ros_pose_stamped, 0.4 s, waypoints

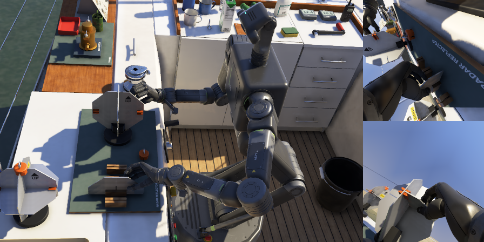R 489 -55 171, 87 47 -16, 9 17 98, 0, tips 17 35 125, 21 46 116, 5 46 113, -11 44 113, -22 45 101. L 494 296 62, 86 20 -47, -13 98 18, 20, tips 16 -30 125, 22 -66 125, 4 -65 125, -13 -65 121, -28 -65 109. Base. Camera 530 1277 1359, -14 -71 -69, -99 9 11
right_pose: {position: {x: 0.4894, y: -0.0548, z: 0.1707}, orientation: {x: 0.355, y: 0.674, z: 0.536, w: 0.363}}
right_gripper: {position: 0.0000}
right_thumb: {thumb_x: 0.0167, thumb_y: 0.0350, thumb_z: 0.1254}
right_index: {index_x: 0.0209, index_y: 0.0460, index_z: 0.1160}
right_middle: {middle_x: 0.0050, middle_y: 0.0457, middle_z: 0.1132}
right_ring: {ring_x: -0.0107, ring_y: 0.0441, ring_z: 0.1131}
right_little: {little_x: -0.0218, little_y: 0.0453, little_z: 0.1012}
left_pose: {position: {x: 0.4936, y: 0.2963, z: 0.0618}, orientation: {x: -0.011, y: 0.857, z: 0.111, w: 0.504}}
left_gripper: {position: 0.0198}
left_thumb: {thumb_x: 0.0161, thumb_y: -0.0305, thumb_z: 0.1250}
left_index: {index_x: 0.0217, index_y: -0.0656, index_z: 0.1250}
left_middle: {middle_x: 0.0039, middle_y: -0.0649, middle_z: 0.1247}
left_ring: {ring_x: -0.0129, ring_y: -0.0654, ring_z: 0.1214}
left_little: {little_x: -0.0280, little_y: -0.0654, little_z: 0.1094}
base: {forward: 0.0000, left: 0.0000, turn_left: 0.000}

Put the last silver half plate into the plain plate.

right_pose: {position: {x: 0.4894, y: -0.0546, z: 0.1709}, orientation: {x: 0.354, y: 0.674, z: 0.537, w: 0.363}}
right_thumb: {thumb_x: 0.0201, thumb_y: 0.0726, thumb_z: 0.1067}
right_index: {index_x: 0.0190, index_y: 0.0327, index_z: 0.1062}
right_middle: {middle_x: 0.0048, middle_y: 0.0332, middle_z: 0.1023}
right_ring: {ring_x: -0.0111, ring_y: 0.0441, ring_z: 0.1138}
right_little: {little_x: -0.0217, little_y: 0.0452, little_z: 0.1012}
left_pose: {position: {x: 0.4926, y: 0.2963, z: 0.0621}, orientation: {x: -0.011, y: 0.857, z: 0.111, w: 0.504}}
left_gripper: {position: 0.0000}
left_thumb: {thumb_x: 0.0171, thumb_y: -0.0507, thumb_z: 0.1206}
left_index: {index_x: 0.0198, index_y: -0.0399, index_z: 0.1132}
left_middle: {middle_x: 0.0053, middle_y: -0.0424, middle_z: 0.1105}
left_ring: {ring_x: -0.0107, ring_y: -0.0449, ring_z: 0.1132}
left_little: {little_x: -0.0221, little_y: -0.0454, little_z: 0.1024}
